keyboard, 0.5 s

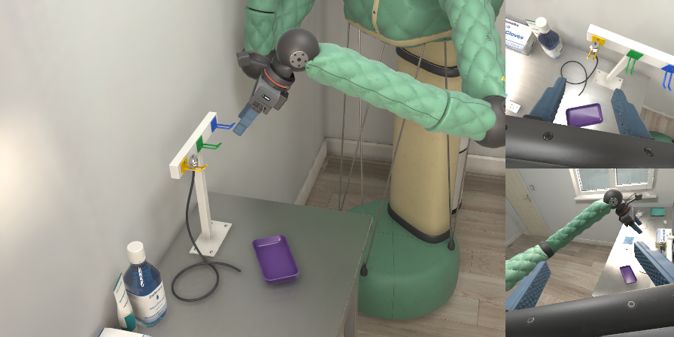R 88 474 1749, 16 29 -94, -99 -2 -17, 110. L -75 753 1276, -61 79 3, 14 7 99, 60. Camera 1179, -4 57 82, 100 7 0

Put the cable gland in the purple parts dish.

L> a84 f36 w3 e8 l13
